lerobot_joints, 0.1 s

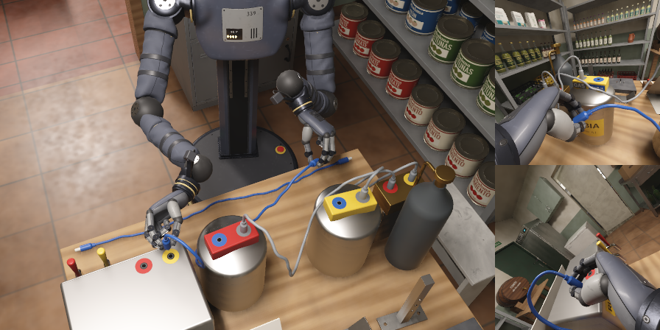R joints 55 15 -42 68 -36 -64 159, 814 -235 1081, 99 12 -7, 12 -99 0, 12, tips 15 33 124, 24 60 125, 6 60 125, -10 43 56, -22 42 51. L joints 32 6 -28 121 -30 -105 72, 574 161 1034, 58 -9 -81, -54 -79 -29, 12, tips 14 -32 124, 23 -59 125, 6 -59 125, -10 -43 56, -22 -42 51. Torso joints 687. Base. Camera 1423 -112 2165, -60 6 -80, 9 100 1
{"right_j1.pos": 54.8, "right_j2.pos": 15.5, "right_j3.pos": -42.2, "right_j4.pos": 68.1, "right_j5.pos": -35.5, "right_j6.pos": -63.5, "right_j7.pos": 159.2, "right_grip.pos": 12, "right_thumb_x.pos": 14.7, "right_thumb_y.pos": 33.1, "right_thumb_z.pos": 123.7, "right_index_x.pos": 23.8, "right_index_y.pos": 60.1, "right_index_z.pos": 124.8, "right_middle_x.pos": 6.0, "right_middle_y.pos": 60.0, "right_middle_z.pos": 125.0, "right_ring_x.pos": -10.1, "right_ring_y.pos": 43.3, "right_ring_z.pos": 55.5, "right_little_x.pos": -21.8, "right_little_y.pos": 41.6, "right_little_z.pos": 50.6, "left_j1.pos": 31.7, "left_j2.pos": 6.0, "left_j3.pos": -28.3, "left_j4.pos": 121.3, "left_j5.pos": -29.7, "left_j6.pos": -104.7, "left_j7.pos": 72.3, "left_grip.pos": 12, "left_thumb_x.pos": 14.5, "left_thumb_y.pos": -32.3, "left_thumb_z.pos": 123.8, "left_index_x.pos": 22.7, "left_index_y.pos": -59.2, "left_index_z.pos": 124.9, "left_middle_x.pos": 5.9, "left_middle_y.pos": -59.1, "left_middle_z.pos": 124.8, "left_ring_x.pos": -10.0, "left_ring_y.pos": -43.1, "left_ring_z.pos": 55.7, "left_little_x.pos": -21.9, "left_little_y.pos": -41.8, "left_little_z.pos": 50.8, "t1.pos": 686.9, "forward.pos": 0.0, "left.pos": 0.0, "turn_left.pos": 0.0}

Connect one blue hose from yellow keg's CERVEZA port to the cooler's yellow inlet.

{"right_j1.pos": 54.3, "right_j2.pos": 13.9, "right_j3.pos": -42.1, "right_j4.pos": 64.8, "right_j5.pos": -39.4, "right_j6.pos": -61.4, "right_j7.pos": 163.5, "right_grip.pos": 0, "right_thumb_x.pos": 18.1, "right_thumb_y.pos": 60.0, "right_thumb_z.pos": 111.9, "right_index_x.pos": 21.2, "right_index_y.pos": 47.7, "right_index_z.pos": 120.4, "right_middle_x.pos": 5.4, "right_middle_y.pos": 46.3, "right_middle_z.pos": 118.6, "right_ring_x.pos": -10.2, "right_ring_y.pos": 43.6, "right_ring_z.pos": 55.3, "right_little_x.pos": -21.4, "right_little_y.pos": 41.6, "right_little_z.pos": 50.6, "left_j1.pos": 31.7, "left_j2.pos": 6.0, "left_j3.pos": -28.3, "left_j4.pos": 121.4, "left_j5.pos": -29.7, "left_j6.pos": -104.6, "left_j7.pos": 72.3, "left_grip.pos": 0, "left_thumb_x.pos": 17.2, "left_thumb_y.pos": -59.4, "left_thumb_z.pos": 112.8, "left_index_x.pos": 20.8, "left_index_y.pos": -45.3, "left_index_z.pos": 119.0, "left_middle_x.pos": 5.3, "left_middle_y.pos": -45.8, "left_middle_z.pos": 118.2, "left_ring_x.pos": -10.1, "left_ring_y.pos": -43.4, "left_ring_z.pos": 55.6, "left_little_x.pos": -21.5, "left_little_y.pos": -41.8, "left_little_z.pos": 50.8, "t1.pos": 686.9, "forward.pos": 0.0, "left.pos": 0.0, "turn_left.pos": 0.0}
